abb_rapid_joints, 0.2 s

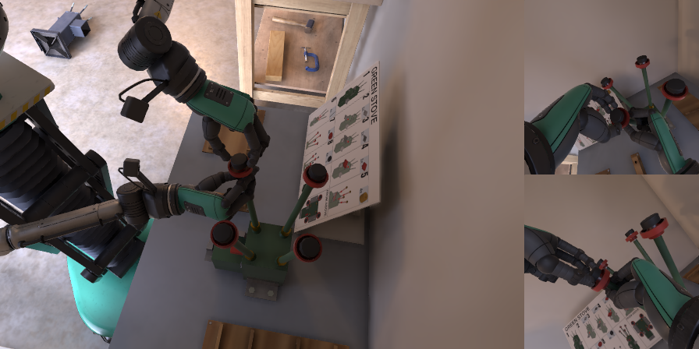R joints 18 1 -59 75 74 23 23, 454 223 343, 29 96 -2, 94 -28 17, 0, tips 17 46 121, 25 53 126, 5 41 118, -10 43 56, -22 42 51. L joints 89 67 -105 133 32 -77 104, 437 213 402, 18 -8 -98, -90 -41 -14, 29, tips 16 -25 124, 25 -70 126, 6 -68 125, -10 -41 56, -22 -41 51. Torso joints 449. Base. Camera 633 -29 883, -26 42 -87, 84 55 2
T_ROB_R: MoveAbsJ [17.9,1.1,-59.3,74.6,74.4,22.6,23.4], vmax, fine, tool0;
T_ROB_R: g_MoveTo 0.0;
T_ROB_R: Set_thumb [16.6,46.3,121.5];
T_ROB_R: Set_index [25.4,52.5,126.4];
T_ROB_R: Set_middle [5.0,41.2,118.1];
T_ROB_R: Set_ring [-10.1,43.0,55.8];
T_ROB_R: Set_little [-21.8,41.8,50.7];
T_ROB_L: MoveAbsJ [89.0,67.5,-104.5,133.5,32.3,-76.7,103.9], vmax, fine, tool0;
T_ROB_L: g_MoveTo 28.7;
T_ROB_L: Set_thumb [15.6,-25.1,123.9];
T_ROB_L: Set_index [24.8,-70.1,126.0];
T_ROB_L: Set_middle [5.5,-67.5,125.1];
T_ROB_L: Set_ring [-10.4,-41.5,56.3];
T_ROB_L: Set_little [-22.2,-40.8,51.0];
Set_torso [449.3];
Set_base [0.0,0.0,0.0];

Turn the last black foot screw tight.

T_ROB_R: MoveAbsJ [17.3,2.7,-59.1,76.3,74.3,22.8,23.3], vmax, fine, tool0;
T_ROB_R: g_MoveTo 0.1;
T_ROB_R: Set_thumb [20.8,79.5,100.3];
T_ROB_R: Set_index [16.3,27.5,114.3];
T_ROB_R: Set_middle [5.0,35.9,113.8];
T_ROB_R: Set_ring [-10.2,43.7,55.2];
T_ROB_R: Set_little [-21.4,41.8,50.7];
T_ROB_L: MoveAbsJ [88.8,55.3,-101.7,127.6,43.0,-97.1,128.7], vmax, fine, tool0;
T_ROB_L: g_MoveTo 30.4;
T_ROB_L: Set_thumb [15.7,-24.3,123.9];
T_ROB_L: Set_index [23.8,-70.1,125.0];
T_ROB_L: Set_middle [5.5,-69.5,125.1];
T_ROB_L: Set_ring [-10.4,-40.4,62.3];
T_ROB_L: Set_little [-21.2,-39.8,56.0];
